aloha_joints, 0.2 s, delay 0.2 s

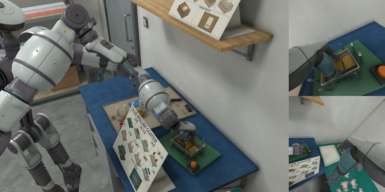R joints 105 38 -60 109 70 -106 61, 637 -106 646, 0 0 -100, 100 0 0, 119, tips 21 -14 152, 30 130 154, 6 130 155. L joints 75 32 -87 73 36 -84 110, 819 262 60, 4 -2 -100, -50 -87 0, 21, tips 21 -29 153, 22 -88 155, 9 -54 92. Torso joints 561. Base. Camera 1058 -808 1118, -34 76 -56, 92 38 -6
[1.306, 0.567, -1.515, 1.283, 0.630, -1.460, 1.928, 0.18, 0.021, -0.029, 0.153, 0.022, -0.088, 0.155, 0.009, -0.054, 0.092, 1.834, 0.671, -1.040, 1.896, 1.228, -1.854, 1.068, 1.00, 0.021, -0.014, 0.152, 0.030, 0.130, 0.154, 0.006, 0.130, 0.155, 0.561, 0.000, 0.000, 0.000]

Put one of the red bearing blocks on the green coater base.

[1.323, 0.583, -1.499, 1.318, 0.639, -1.494, 1.917, 0.19, 0.021, -0.029, 0.153, 0.022, -0.087, 0.155, 0.009, -0.054, 0.092, 1.834, 0.671, -1.040, 1.897, 1.229, -1.855, 1.068, 1.00, 0.021, -0.014, 0.152, 0.030, 0.130, 0.154, 0.006, 0.130, 0.155, 0.561, 0.000, 0.000, 0.000]
